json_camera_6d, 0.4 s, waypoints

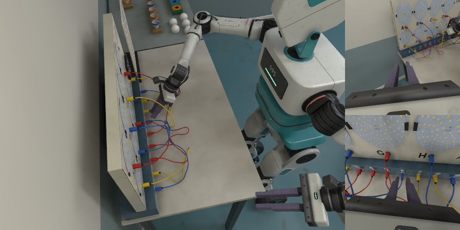R -93 -8 1237, -47 67 57, -17 -70 69, 24. L 263 256 755, -81 21 54, 16 -81 56, 24. Base. Camera 1087, -8 -58 -81
{"right": {"position": [-0.093, -0.008, 1.237], "rotation": [-0.865, -0.234, -0.443, -0.165, -0.701, 0.693], "gripper": 0.024}, "left": {"position": [0.263, 0.256, 0.755], "rotation": [-0.557, -0.547, -0.624, 0.162, -0.809, 0.565], "gripper": 0.024}, "base": [0.000, 0.000, 0.000]}

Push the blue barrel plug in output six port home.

{"right": {"position": [-0.118, 0.026, 1.267], "rotation": [-0.864, -0.239, -0.443, -0.165, -0.697, 0.697], "gripper": 0.024}, "left": {"position": [0.264, 0.256, 0.756], "rotation": [-0.557, -0.547, -0.624, 0.162, -0.809, 0.565], "gripper": 0.024}, "base": [0.000, 0.000, 0.000]}
